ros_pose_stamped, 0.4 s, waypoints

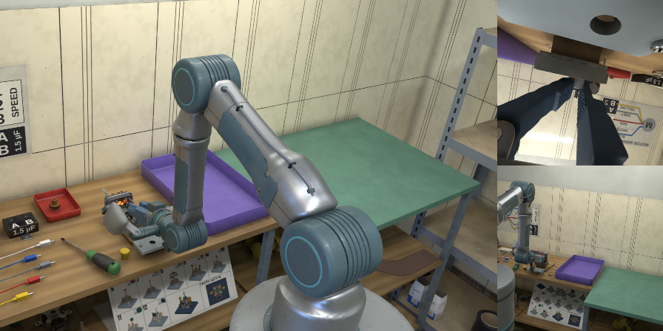R 644 -200 79, 91 -29 -30, 32 95 6, 12. Camera -208 717 930, 44 -76 -48, -82 -55 12
pose: {position: {x: 0.6441, y: -0.2004, z: 0.0787}, orientation: {x: 0.149, y: 0.792, z: -0.071, w: 0.588}}
gripper: {position: 0.0119}

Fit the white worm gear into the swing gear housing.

pose: {position: {x: 0.6442, y: -0.2005, z: 0.0786}, orientation: {x: 0.150, y: 0.792, z: -0.071, w: 0.588}}
gripper: {position: 0.0291}
